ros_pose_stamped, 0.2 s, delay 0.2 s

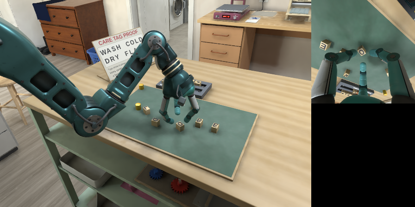R 422 -222 62, 3 0 -100, -5 100 0, 38, tips 0 -27 152, 23 14 152, -24 14 152. Base. Camera -90 -481 494, 69 46 -55, 52 -85 -6
pose: {position: {x: 0.4215, y: -0.2219, z: 0.0619}, orientation: {x: -0.027, y: 1.000, z: 0.000, w: 0.013}}
gripper: {position: 0.0377}
thumb: {thumb_x: 0.0000, thumb_y: -0.0269, thumb_z: 0.1521}
index: {index_x: 0.0235, index_y: 0.0136, index_z: 0.1520}
middle: {middle_x: -0.0237, middle_y: 0.0137, middle_z: 0.1524}
base: {forward: 0.0000, left: 0.0000, turn_left: 0.000}

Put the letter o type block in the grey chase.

pose: {position: {x: 0.4186, y: -0.2257, z: 0.0566}, orientation: {x: -0.047, y: 0.999, z: 0.001, w: -0.001}}
gripper: {position: 0.0373}
thumb: {thumb_x: 0.0000, thumb_y: -0.0267, thumb_z: 0.1519}
index: {index_x: 0.0226, index_y: 0.0133, index_z: 0.1520}
middle: {middle_x: -0.0238, middle_y: 0.0134, middle_z: 0.1523}
